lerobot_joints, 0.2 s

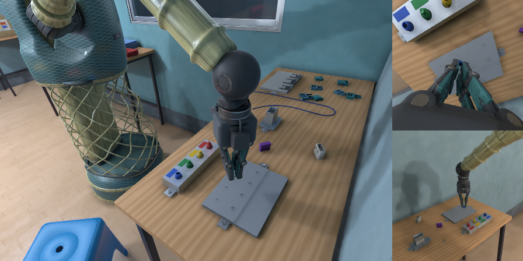R joints 121 27 -10 65 -6 -52 41, 851 -633 86, 0 0 -100, 91 41 0, 7. Torso joints 589. Camera 888 -1018 465, -25 78 -57, 96 25 -7
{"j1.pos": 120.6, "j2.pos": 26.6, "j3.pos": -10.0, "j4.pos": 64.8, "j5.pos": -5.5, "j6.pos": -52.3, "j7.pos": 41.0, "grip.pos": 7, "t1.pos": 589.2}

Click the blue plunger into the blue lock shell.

{"j1.pos": 123.1, "j2.pos": 28.3, "j3.pos": -9.4, "j4.pos": 68.9, "j5.pos": -8.8, "j6.pos": -50.2, "j7.pos": 32.8, "grip.pos": 0, "t1.pos": 589.2}
